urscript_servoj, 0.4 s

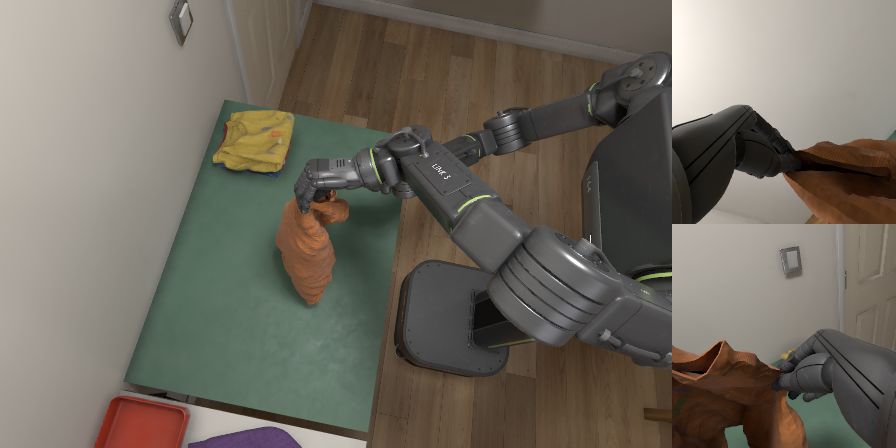R joints 23 15 -43 89 -28 -53 123, 622 -62 274, 65 50 -57, 66 -74 10, 0, tips 12 37 105, 18 45 106, 4 42 107, -10 38 103, -23 40 92. L joints 123 8 -132 96 52 -75 93, 632 84 508, 39 47 -79, -91 5 -42, 0, tips 15 -31 106, 17 -42 106, 4 -37 104, -11 -38 102, -23 -40 92. Torso joints 936. Base. Camera 565 366 1155, 1 -36 -93, -98 -19 7
servoj([0.4095, 0.2537, -0.7557, 1.5612, -0.4802, -0.9288, 2.1541]) # right
rq_move(255) # right
set_thumb([0.012, 0.037, 0.105]) # right
set_index([0.018, 0.045, 0.106]) # right
set_middle([0.004, 0.042, 0.107]) # right
set_ring([-0.010, 0.038, 0.103]) # right
set_little([-0.023, 0.040, 0.092]) # right
servoj([2.1395, 0.1391, -2.3082, 1.6734, 0.9108, -1.3037, 1.6153]) # left
rq_move(255) # left
set_thumb([0.015, -0.031, 0.106]) # left
set_index([0.017, -0.042, 0.106]) # left
set_middle([0.004, -0.037, 0.104]) # left
set_ring([-0.011, -0.038, 0.102]) # left
set_little([-0.023, -0.040, 0.092]) # left
set_torso([0.936])
set_base([0.000, 0.000, 0.0000])

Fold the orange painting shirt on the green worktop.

servoj([0.5383, 0.4412, -0.8197, 1.6953, -0.1445, -0.9869, 1.8583]) # right
set_thumb([0.016, 0.064, 0.093]) # right
set_index([0.016, 0.027, 0.098]) # right
set_middle([0.004, 0.033, 0.102]) # right
servoj([2.1540, 0.2911, -2.3226, 1.7855, 0.7867, -1.1949, 1.7020]) # left
set_thumb([0.016, -0.060, 0.093]) # left
set_index([0.016, -0.027, 0.098]) # left
set_middle([0.004, -0.034, 0.101]) # left
